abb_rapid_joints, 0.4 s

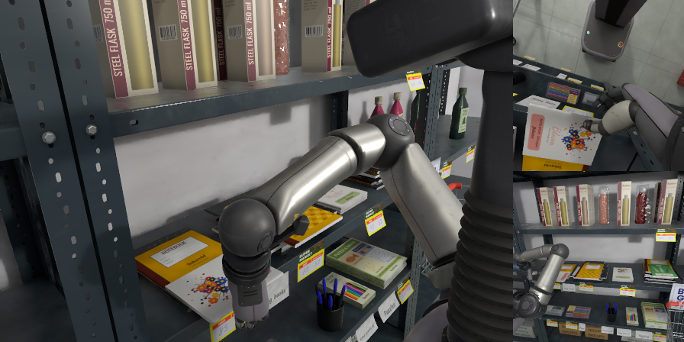R joints 135 20 77 118 112 88 124, 375 -7 76, 70 -48 -53, -44 30 -85, 26, tips 12 20 105, 17 59 105, 3 59 105, -11 59 102. Torso joints 593. Base. Camera 6 323 459, 68 -66 -32, -71 -70 -5
MoveAbsJ [135.0,20.0,77.2,117.9,112.2,87.7,124.4], vmax, fine, tool0;
g_MoveTo 26.3;
Set_thumb [12.1,20.2,104.8];
Set_index [17.4,59.1,105.3];
Set_middle [3.1,59.0,105.1];
Set_ring [-10.9,59.2,102.0];
Set_torso [593.4];
Set_base [0.0,0.0,0.0];

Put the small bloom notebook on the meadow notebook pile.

MoveAbsJ [131.7,52.6,80.7,136.5,104.3,84.3,77.4], vmax, fine, tool0;
g_MoveTo 26.4;
Set_thumb [12.3,20.1,104.8];
Set_index [17.4,59.0,105.3];
Set_middle [3.1,58.9,105.1];
Set_ring [-10.9,59.3,102.0];
Set_base [0.0,-0.2,0.0];
